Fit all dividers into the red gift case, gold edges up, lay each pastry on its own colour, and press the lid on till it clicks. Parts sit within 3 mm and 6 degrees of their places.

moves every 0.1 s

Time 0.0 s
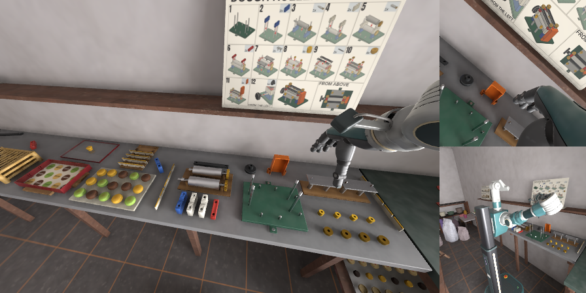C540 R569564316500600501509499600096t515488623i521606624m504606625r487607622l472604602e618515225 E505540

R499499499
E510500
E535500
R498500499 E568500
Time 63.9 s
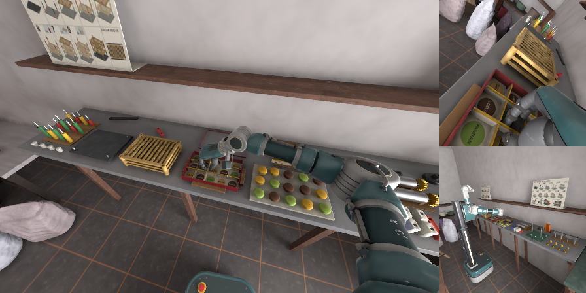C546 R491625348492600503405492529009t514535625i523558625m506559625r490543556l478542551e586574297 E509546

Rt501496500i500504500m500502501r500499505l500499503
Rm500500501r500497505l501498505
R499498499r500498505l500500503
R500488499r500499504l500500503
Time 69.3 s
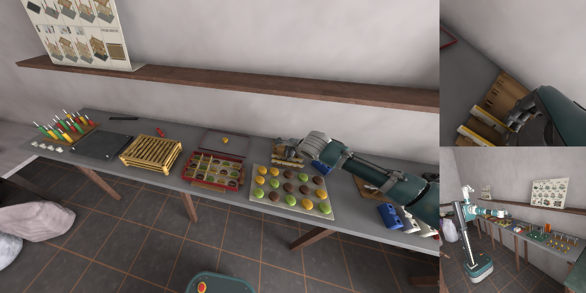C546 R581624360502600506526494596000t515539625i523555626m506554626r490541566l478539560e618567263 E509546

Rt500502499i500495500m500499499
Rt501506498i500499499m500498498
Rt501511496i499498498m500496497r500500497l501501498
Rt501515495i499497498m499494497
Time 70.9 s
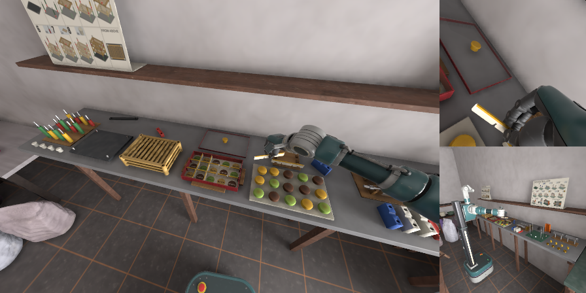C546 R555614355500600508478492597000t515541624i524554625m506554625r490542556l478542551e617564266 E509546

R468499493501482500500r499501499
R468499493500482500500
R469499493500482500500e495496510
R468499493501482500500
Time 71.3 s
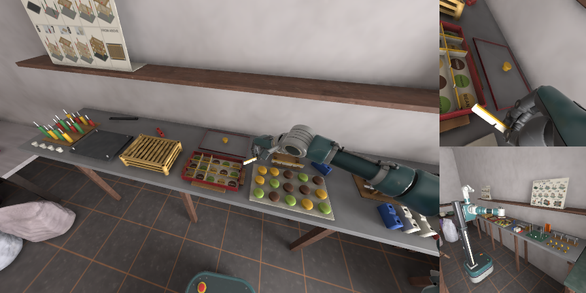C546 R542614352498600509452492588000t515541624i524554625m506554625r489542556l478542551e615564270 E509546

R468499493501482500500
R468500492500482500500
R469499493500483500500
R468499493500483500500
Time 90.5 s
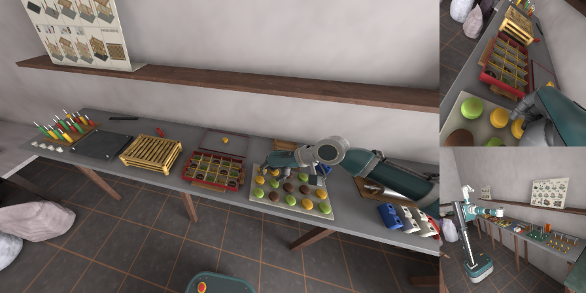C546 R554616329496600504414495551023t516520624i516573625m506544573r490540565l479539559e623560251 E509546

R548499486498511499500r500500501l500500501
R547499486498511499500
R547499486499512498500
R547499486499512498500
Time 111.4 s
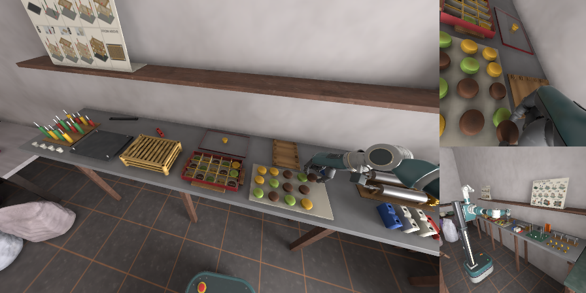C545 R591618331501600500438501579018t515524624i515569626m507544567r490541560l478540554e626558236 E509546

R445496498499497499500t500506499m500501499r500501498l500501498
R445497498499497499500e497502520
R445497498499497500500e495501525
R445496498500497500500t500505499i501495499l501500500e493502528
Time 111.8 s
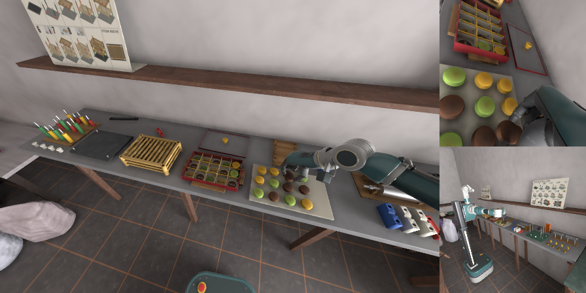C546 R568617331502600498435503576018t515524624i515568626m507545566r490542558l478541553e625559245 E509546

R444496497500497499500r500500501
R444496497499497499500t500504499i500496499m500499501
R445496498499497500500i500496499l500500501
R445497498499496500500
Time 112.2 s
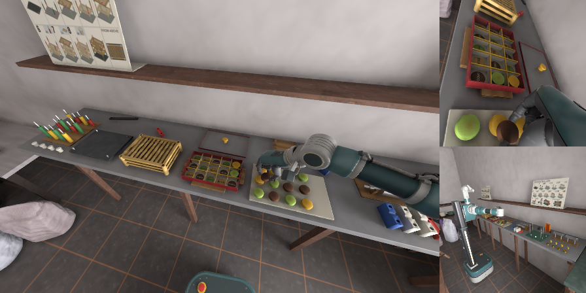C546 R544615330503600497431504573017t515524624i515568625m507544566r490542559l479541553e620561260 E509546

R445497498500497499500t501507499i501494499e479503540
R445497498500497499500m500500499e475502541
R451500498499497499500i501493499r500500499e474504537
R462506498t500506499l500500499e477507528
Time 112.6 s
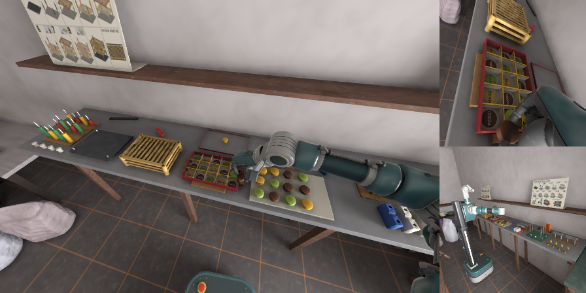C546 R521615330505600496428506569017t515525624i515568626m507544566r490542559l478541554e610563278 E509546

R476507498500499500500t500505499i501494498
R490504498t500504500i500495499m500500501l501500500
Rt500503500i500497499r500500501l501499501
Rt500505499i500496499m500500502r500500502l501499502
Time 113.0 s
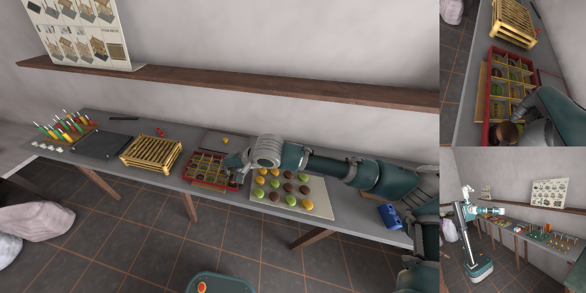C546 R515617329505600495427507568017t515524625i515568625m507544566r490542558l479541553e606564282 E509546

Rt500504499
R498501499t500503499i500497499m500500502r500500502
R498505499l500500501
R498507499t501506499i501495499
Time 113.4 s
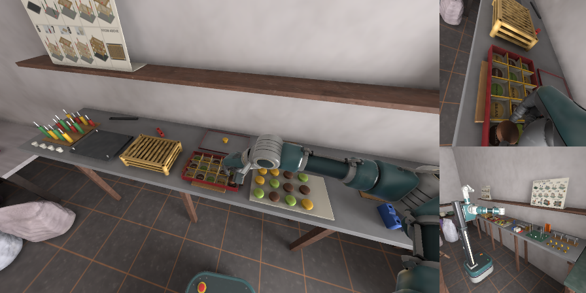C546 R515618329505600495427507568017t515524624i515568625m507544568r490541561l479540555e606565282 E509546

R498507499i501494499m500500499r500500499l500500499
R498506499t500507499i501493499
Rm500501498r500501498
Rl500501499
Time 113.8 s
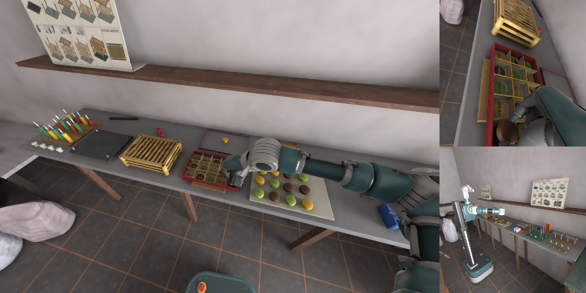C546 R515620329505600495427507568017t515524624i515568625m507544567r490541560l479540554e606566282 E509546

Ri501494499
Rt501505499i501495499
Rt501504499
Rt501503499i500496499m500499501r500499501l501499501
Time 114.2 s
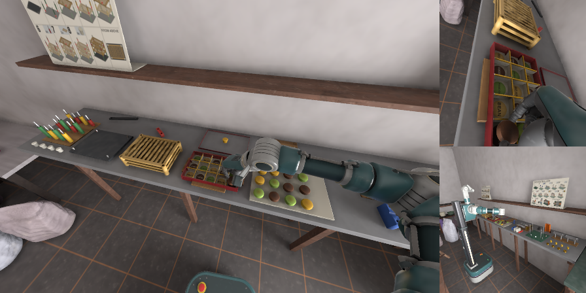C546 R515620329505600495427507568017t515524624i516568625m507544566r490542559l478541553e606566282 E509546

R500500499i500497499m500499502
Rt500504499i500496499r500499502
Rt500506499i500494499r499500500
Ri501494499m500501499
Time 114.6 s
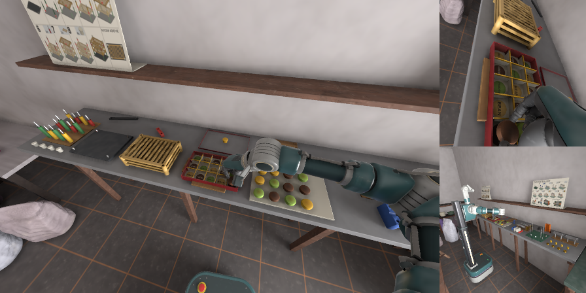C546 R515620329505600496427506568017t515524624i515568625m507543568r490541560l479540554e606566282 E509546

Rt501507499m500501498r500501498l500501499
Rt501505499i501495499
Rt500501500i500498500m500499501r501500500l501500500
Rt500499500i499500500r500499501l500499501
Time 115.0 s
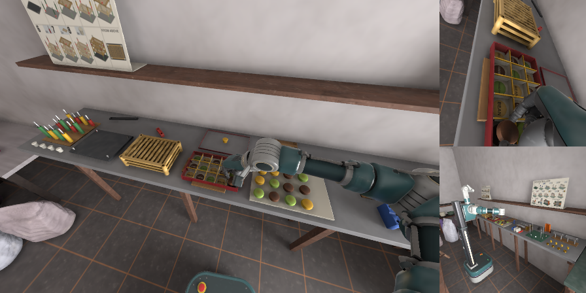C546 R515620329505600495427507568017t515524624i515568625m507544566r490542559l479541554e606566282 E509546

Rt500498500i500501500
Rt500498500i500502500
Rt500497500i500503500
Rt500495500i500506500m500500501r500500501l501500501
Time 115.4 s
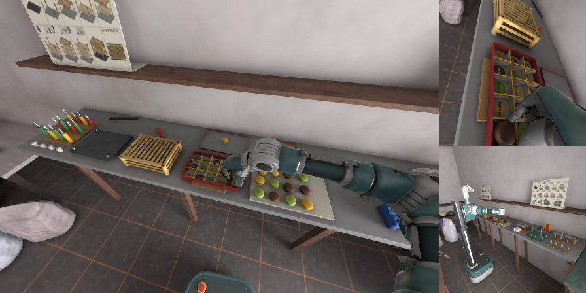C546 R515620329505600495427507568020t515522624i515570626m507543568r490541560l478540555e606566282 E509546

Rt500496500i500506500m500500504r500500502l500500502
Rm500500505r500499504l501499504
Rr500499504
R500498500m499500503
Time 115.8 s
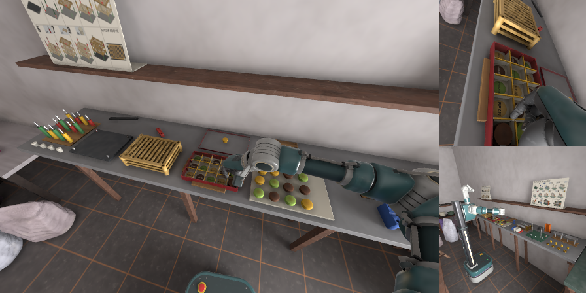C546 R515620329505600496427507568027t515518624i515576626m507543573r490540564l479539558e606566282 E509546

R504491500r500500502l500500501
R511484500t500499500
R526487501501501500500l500500501
R541495503501503500500
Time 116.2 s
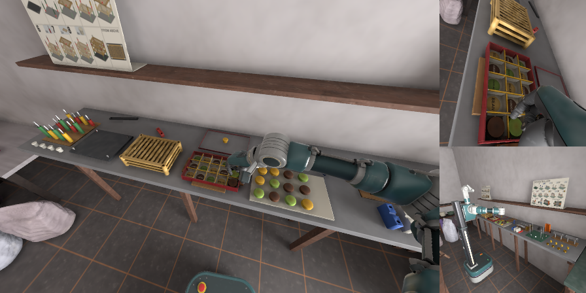C546 R521616330505600496428506569027t515517624i515576626m506543574r490540566l479539559e610563277 E509546

R549499503500503501500
R550499504501503501500e523491463
R549499504501503501500
R549499504501504500500
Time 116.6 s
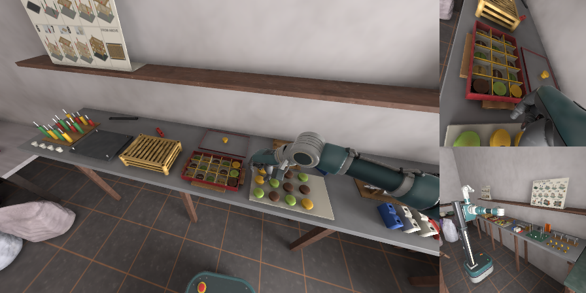C546 R543615332503600497431504572028t515517624i515576626m506543574r490540566l479539560e619560262 E509546

R549499504501504500500
R549499503501503501500
R549499503500503501500
R549499504500503500500
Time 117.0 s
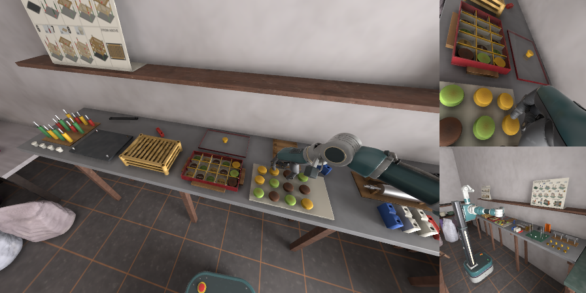C546 R565615333501600498435502576028t515517624i515576626m506543574r490540566l479539560e624559248 E509546

R549499504501503500500
R546500503501503501500
R537505502501503500500
R526508502501502500500e501498494
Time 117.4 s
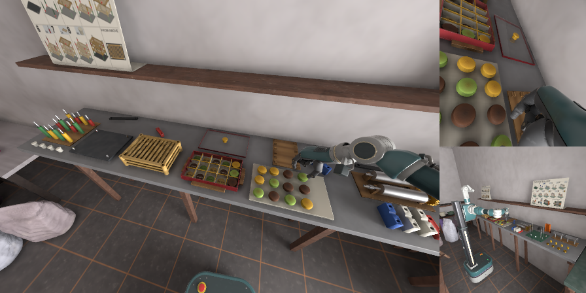C546 R585615335500600500439500579028t515517624i515576626m506543574r490540566l479539560e626558241 E509546

R513506501
R503501500
hold
hold
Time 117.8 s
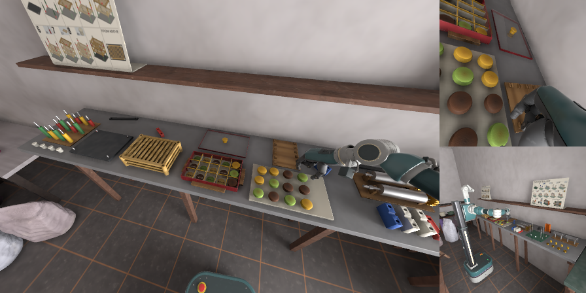C546 R588617335500600500439500579028t515517624i515576626m506543574r490540566l479539560e626558240 E509546

hold
hold
R498506499
R498513498500501500500
R498516497
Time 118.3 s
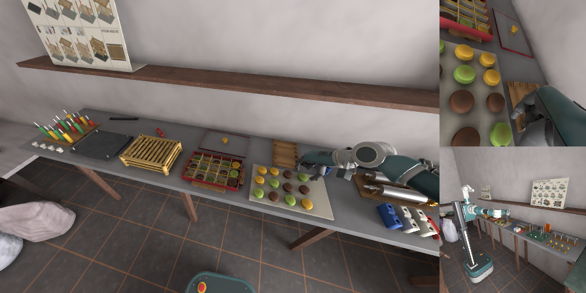C546 R588620335500600500439500580028t515517624i515576626m506543574r490540566l479539560e626559240 E509546

R499513498
R499507498
hold
hold
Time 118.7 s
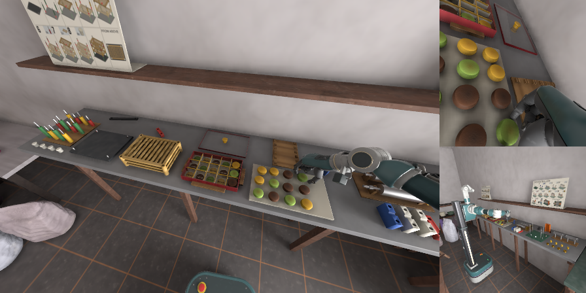C546 R588624335500600500440500580028t515517624i515576626m506543574r490540566l479539560e626560240 E509546

hold
Rt501505501i500494500
hold
Rt500505500i500494500
Ri500498500
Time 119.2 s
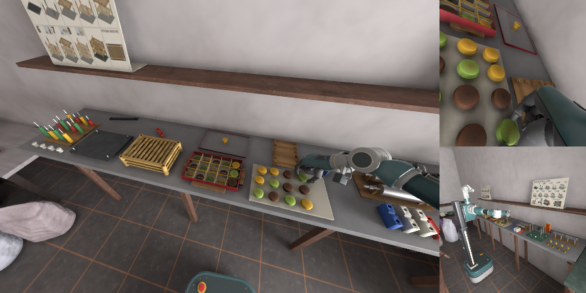C546 R588624335500600500440500580021t515521625i515572626m506543574r490540566l479539560e626560240 E509546

Rt500505499i500494499m500501499l500500499
Rt501507498i501492498m500500497r500500497l500500497
Rt501507499l501500497
R498497499m500500497
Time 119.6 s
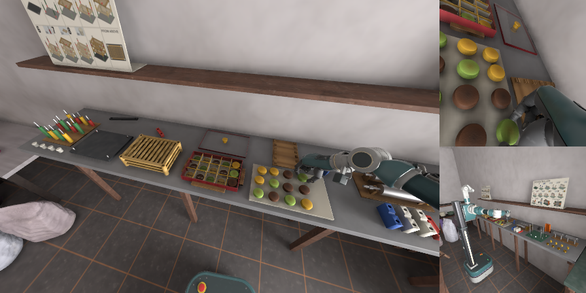C546 R588624335500600500440500580019t515523624i516570625m506543572r490540564l479539557e626560240 E509546

R498493500i500494499m500500497r500500497l501501497
R499487500m500500497
R492483501m500500497r500500497
R480481503
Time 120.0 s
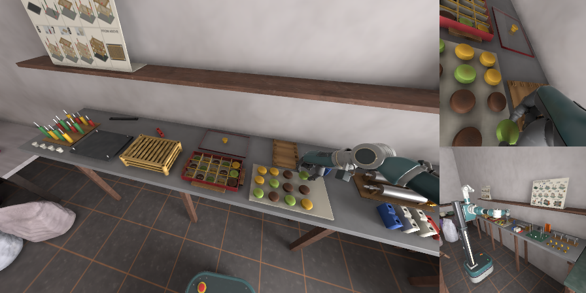C546 R587619335500600500440500580018t515523624i515569625m506543568r491540561l479540554e626559240 E509546

R467485507500498500500m500501498r499501498l500501499
R456492511500497500500
R449497512500497500500e492501532
R447499512500497500500
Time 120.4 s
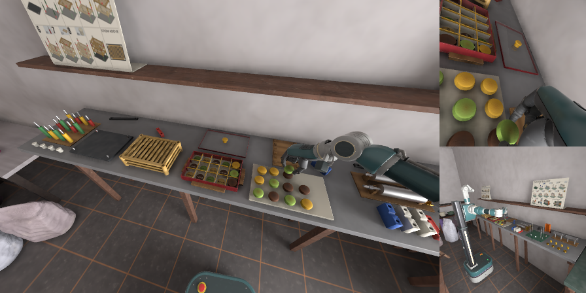C546 R570615339500600500437500578018t515524624i515569625m506544566r490541559l479541553e624559250 E509546

R448498512500496500500t501506499i501494499m500500499r500501499l500500499
R448499511500496500500
R449499511501497500500
R449499511501497500500
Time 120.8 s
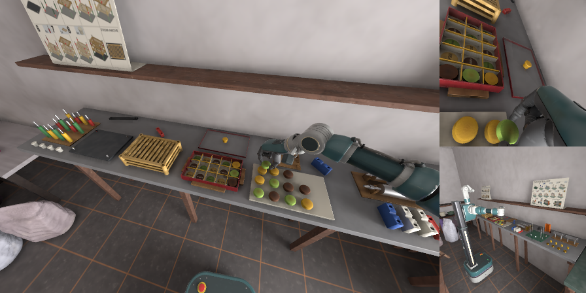C546 R548615345500600500433500574018t516524624i515568625m506544565r490542558l478541553e617561266 E509546

R448499511500497500500
R448499511500497500500e474500537
R448499512501497500500
R449499512501497500500
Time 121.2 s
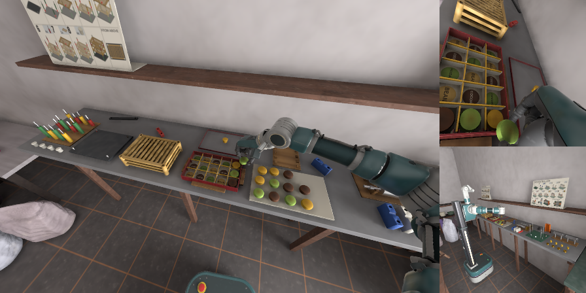C546 R526615351500600500430500571017t516524624i515568625m506544565r490542558l478541553e606562282 E509546

R455504509500497500500
R465508507500497500500
R479508504
R491504501
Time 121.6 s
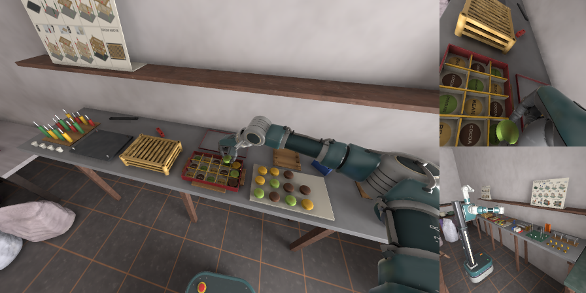C546 R511617354500600499427501568017t516524624i515568625m506544565r490542558l478541553e596565292 E509546

hold
Rt500507499
hold
R499501499
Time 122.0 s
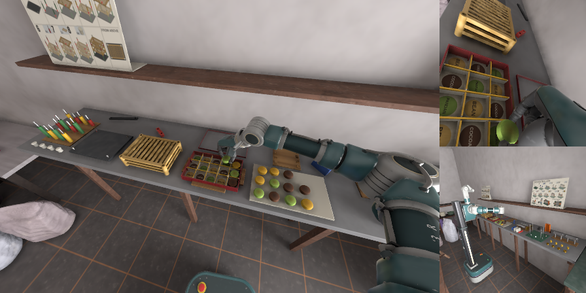C546 R510618354500600500427500568017t515525624i515568625m506544565r490542558l478541553e596565292 E509546

R499503499
R499505499
R499506499
R498505498t500505499
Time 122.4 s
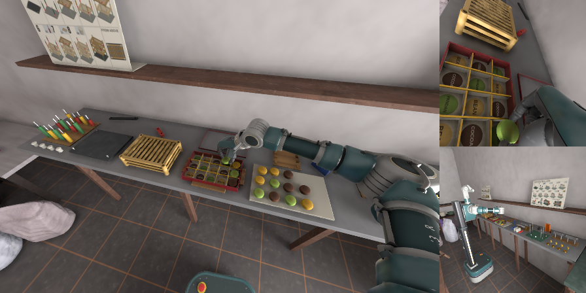C546 R510620354500600500427500568017t515525624i515568625m506544565r490542558l478541553e596566292 E509546

Rl500500501
Rm500500501r500500501
hold
R499499500
Rt500502500i500497500
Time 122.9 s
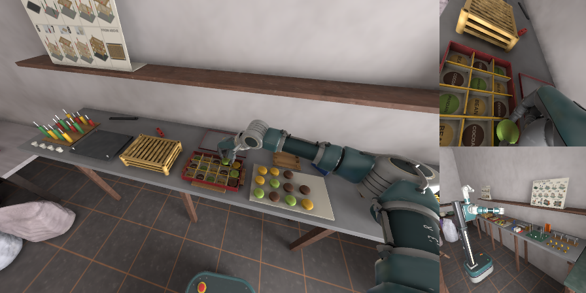C546 R510621354500600500427500568017t515525624i515568625m506544566r490542559l478541554e595566292 E509546

Rt501500500i500499500m500500499r500500499
Rt500499500i500501500
Rt500498500i500502500
Rt500498500i500503500
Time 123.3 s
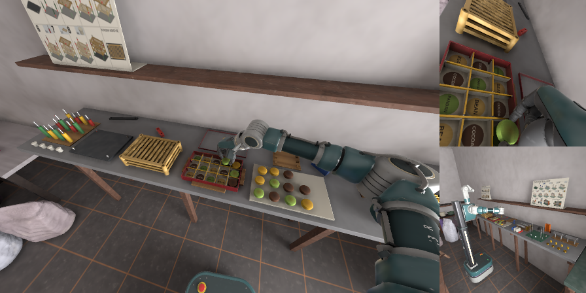C546 R510620354500600500427500568020t515523625i515570626m506544565r490541558l478541554e595566292 E509546

Rt500497500i500503500
Rt500495500i500505500m500500504r500500502l500500502
Rm500500506r500500504l501498503
Ri500503500m500500506
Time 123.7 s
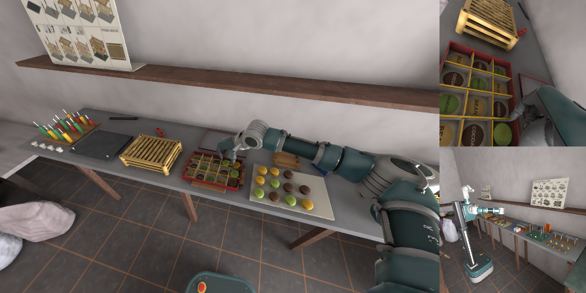C546 R510620354500600500427500568027t515518625i515575626m506544570r490541561l478540556e595566292 E509546

Rm500500505r500500503l501499504
Rr500500502l500500502
Rm500500502r500500502l500500502
R503495498r500500502l500500501
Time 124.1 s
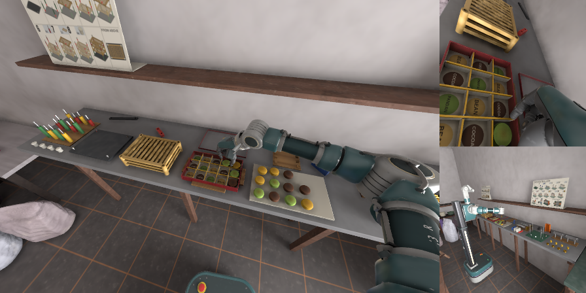C546 R510620354500600500427500568028t515517625i515576626m506544573r490541564l479539559e595566292 E509546

R508486495m500500501
R521484490r500499501e520489485
R536492482r500499501e529492474
R547498478e535495464
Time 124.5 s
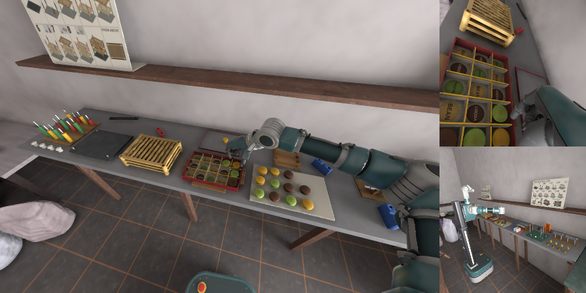C546 R522616349500600500427500568028t515517625i515576626m506544574r490540565l479539559e604563285 E509546

R550499477
R550499477
R549499477
R549499477
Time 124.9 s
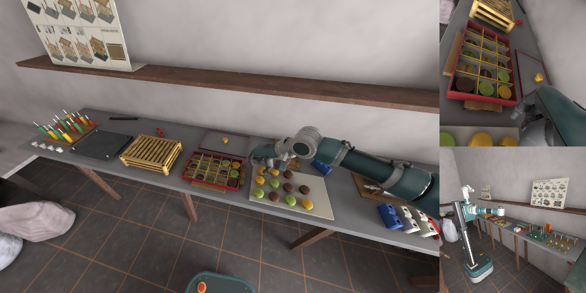C546 R544615339500600500427500568028t515517625i515576626m506544574r490540566l479539559e617562266 E509546

R549498478
R549499478
R549499477
R549499477
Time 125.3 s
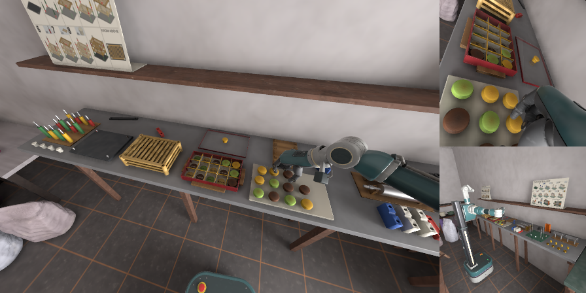C546 R566615329500600500427500568028t515517625i515576626m506544574r490540566l479539559e625559246 E509546

R549499478
R544502480
R534507484
R520509490
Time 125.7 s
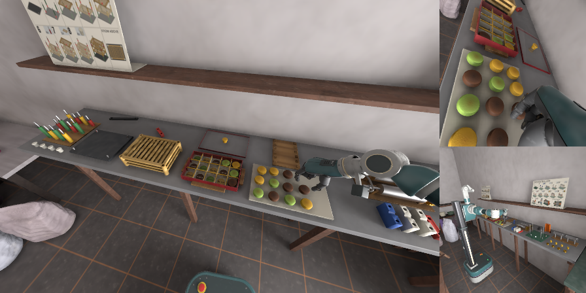C545 R583617322500600500427500568028t515517625i515576626m506544574r490540566l479539559e627557231 E509546

R507504496
R501501499500500500500
hold
hold
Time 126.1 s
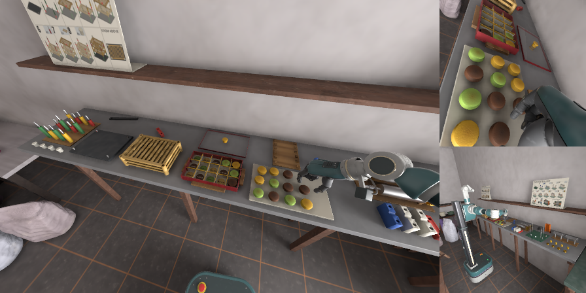C546 R585618321500600500427500568028t515517625i515576626m506544574r490540566l479539559e627557230 E509546

R498505499
R498511499
R498514499
R498513499
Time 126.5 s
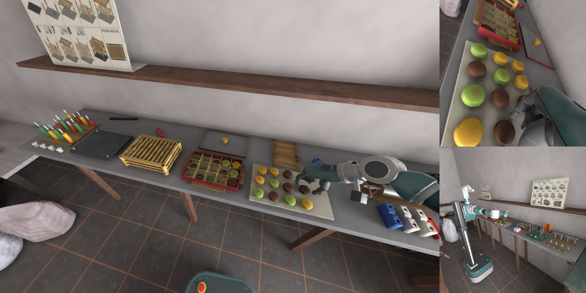C546 R584623321500600500427500568028t515517625i515576626m506544574r490540566l479539559e627557230 E509546

R498508499
R498502499500499500500
hold
hold
R499499500t500503500i500497500
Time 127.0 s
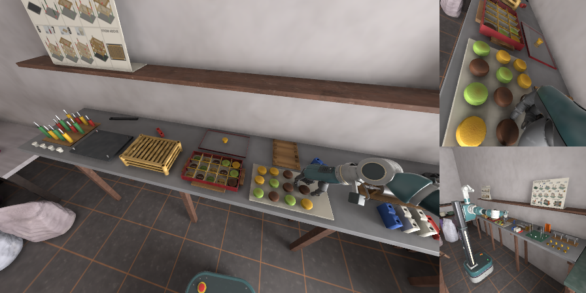C546 R584624321500600500426500568028t515517625i515576626m506544574r490540566l479539559e627558231 E509546

Rt500506500i500495500
Ri500495500
Rt500505500i500495500
Ri500497499
